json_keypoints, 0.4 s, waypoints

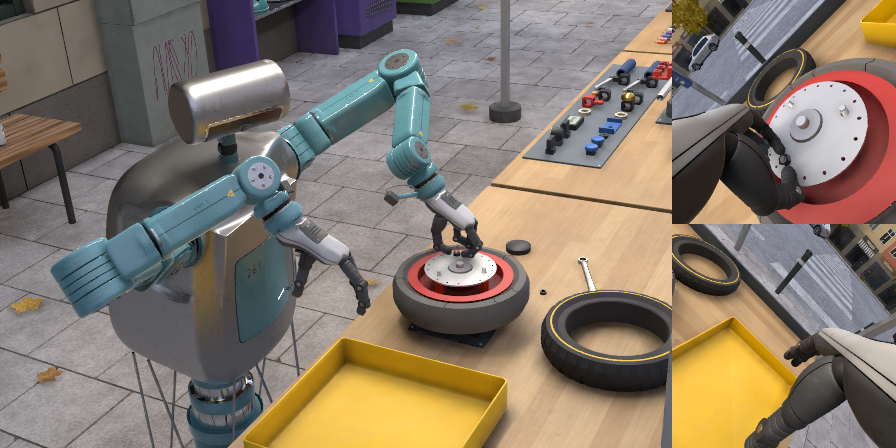R 447 -262 265, 0 0 -100, 100 0 0, 96, tips 15 -12 123, 21 106 124, 4 106 125. L 493 187 115, 0 0 -100, -100 4 0, 11, tips 17 -29 106, 18 -64 108, 6 -45 62. Base. Camera 1081 -1378 1020, -43 79 -44, 89 45 -8
{"right": {"points": [447.2, -262.0, 385.4, 389.0, -261.3, 265.6, 505.0, -261.8, 265.3], "thumb": [15.1, -12.1, 123.1], "index": [21.2, 105.7, 124.2], "middle": [4.1, 106.4, 125.3]}, "left": {"points": [493.6, 186.2, 235.0, 478.0, 187.1, 115.1, 508.6, 186.0, 115.0], "thumb": [16.9, -28.8, 106.2], "index": [17.6, -63.6, 107.7], "middle": [6.2, -45.3, 62.5]}, "base": [0.0, 0.0, 0.000]}

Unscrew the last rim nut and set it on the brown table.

{"right": {"points": [447.4, -262.4, 385.5, 389.3, -261.5, 265.5, 505.3, -262.3, 265.4], "thumb": [15.0, -12.0, 123.1], "index": [21.2, 105.6, 124.3]}, "left": {"points": [495.9, 186.2, 234.8, 484.2, 195.9, 114.8, 507.2, 176.1, 114.8], "thumb": [17.3, -29.7, 105.9], "index": [17.6, -64.8, 107.6], "middle": [6.2, -43.8, 67.9]}, "base": [0.0, 0.2, 0.000]}
